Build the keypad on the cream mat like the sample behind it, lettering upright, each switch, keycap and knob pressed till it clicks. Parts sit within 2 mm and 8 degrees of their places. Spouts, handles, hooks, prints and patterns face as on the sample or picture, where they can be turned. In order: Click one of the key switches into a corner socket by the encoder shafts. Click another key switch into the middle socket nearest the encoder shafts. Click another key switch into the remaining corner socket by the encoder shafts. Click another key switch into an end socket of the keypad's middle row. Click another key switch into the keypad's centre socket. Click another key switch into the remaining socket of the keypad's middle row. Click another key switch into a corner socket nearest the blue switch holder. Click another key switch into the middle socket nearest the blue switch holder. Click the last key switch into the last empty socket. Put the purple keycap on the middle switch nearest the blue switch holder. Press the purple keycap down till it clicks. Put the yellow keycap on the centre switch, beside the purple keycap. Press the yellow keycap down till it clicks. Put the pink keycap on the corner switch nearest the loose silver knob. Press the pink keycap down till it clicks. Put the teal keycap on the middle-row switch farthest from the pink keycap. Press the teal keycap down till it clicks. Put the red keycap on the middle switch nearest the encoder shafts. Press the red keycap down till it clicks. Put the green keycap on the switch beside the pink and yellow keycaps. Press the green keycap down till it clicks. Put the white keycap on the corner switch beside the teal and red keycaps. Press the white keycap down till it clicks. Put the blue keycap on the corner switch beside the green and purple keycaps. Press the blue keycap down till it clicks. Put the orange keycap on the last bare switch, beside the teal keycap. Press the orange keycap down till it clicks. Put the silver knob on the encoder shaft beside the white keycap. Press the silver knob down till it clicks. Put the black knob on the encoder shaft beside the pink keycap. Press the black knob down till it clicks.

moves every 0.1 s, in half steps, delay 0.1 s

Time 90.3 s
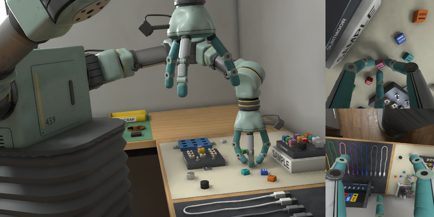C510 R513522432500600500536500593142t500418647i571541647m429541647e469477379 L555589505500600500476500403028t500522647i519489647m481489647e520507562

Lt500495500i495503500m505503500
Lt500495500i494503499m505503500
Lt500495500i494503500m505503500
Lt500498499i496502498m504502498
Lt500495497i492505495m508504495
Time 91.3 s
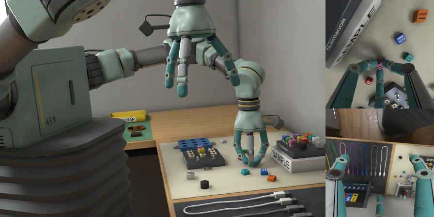C510 R513522432500600500536500593142t500418647i571541647m429541647e469477379 L555589505500600500476500403015t500516646i513493647m486492646e520507562

L446462518500490500500
L414458528500484500500
L391456537500478500500
L376460544500474500500
L372468545500474500500
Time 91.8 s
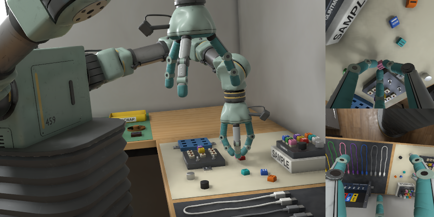C510 R513522432500600500536500593142t500418647i571541647m429541647e469477379 L541581509500600500485500401015t500516646i513493647m486492646e513503574

L372480543500474502500
L378492540500474502500
L397500534500476502500
L422506527500480500500
L452506516
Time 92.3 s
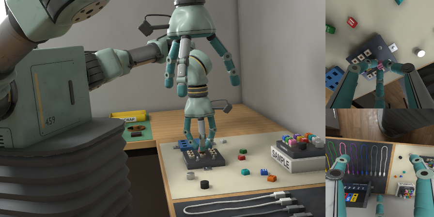C510 R513522432500600500536500593142t500418647i571541647m429541647e469477379 L519579517500600499502499400015t500516646i513493647m486492646e505506585

hold
L490500501502498502500
hold
hold
hold
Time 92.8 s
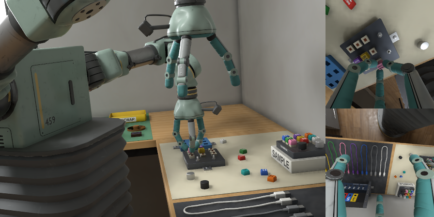C510 R513522432500600500536500593142t500418647i571541647m429541647e469477379 L513580520500600500508500400015t500516646i513493647m486492646e503507588

L498502502500506500500
L496508503500512498500e500496500
L498512504
L498512500
L498508500500502500500
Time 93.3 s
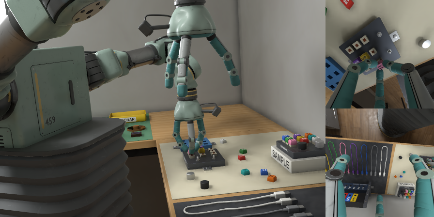C510 R513522432500600500536500593142t500418647i571541647m429541647e469477379 L513581520500600500503500400015t500516646i513493647m486492646e502507588

hold
L496500500
Li494504497m506505497
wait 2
Lt500497499i497502499m503503499
L496498500t500499500i499500500m501500500
Lt500502500i501499500m499499500
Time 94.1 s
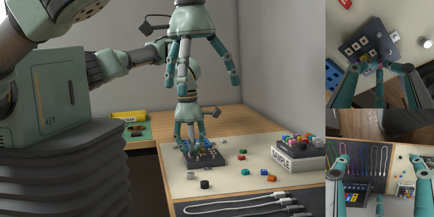C510 R513522432500600500536500593142t500418647i571541647m429541647e469477379 L513582520500600500502500400014t500516646i512493646m487492646e503507588

L496496500t500503500i502499500m498498500
L496488500t500504500i503498500m496498500
L496478498
L496476498i504498500
Lt500501500i503498500m498499500
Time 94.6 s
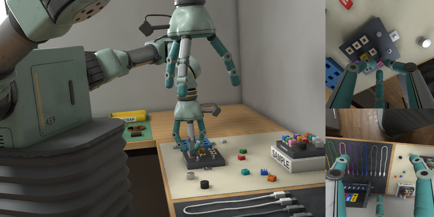C510 R513522432500600500536500593142t500418647i571541647m429541647e469477379 L513580520500600500502500400023t500520646i516491646m483490646e502506588

Lt500501500i503498500
Lt500501500
hold
Lt500501500
L498500498500488500500m499500500
L498504498500468500500
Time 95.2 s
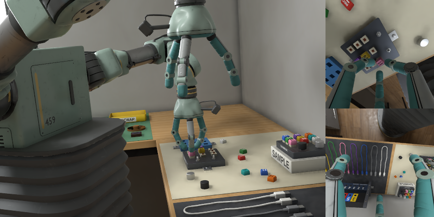C510 R513522432500600500536500593142t500418647i571541647m429541647e469477379 L513579520500600500503500400027t500521646i519489646m482489646e502506588

L498510498500462500500
L498516500500470500500
L498516500
L498510500
L496504500
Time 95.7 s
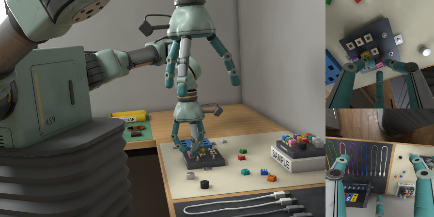C510 R513522432500600500536500593142t500418647i571541647m429541647e469477379 L513582520500600500521500402028t500522646i519489646m481489646e503508588

hold
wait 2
Lt500497500i497502500m503502500
Lt500496500i496502500
Li496502500m503502500
Lt500496500i496502500m504502500
